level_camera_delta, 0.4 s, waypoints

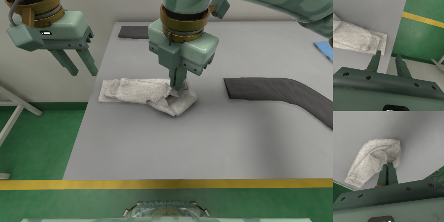R 24 243 215, -1 100 -1, 80 0 -60, 3. L -208 243 258, 0 100 0, -100 0 0, 40. Base. Head 0 60. Camera 471, 0 87 50, 100 0 0

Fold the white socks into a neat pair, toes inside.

R484522510501492500499 L500500500 B500500500 E500499
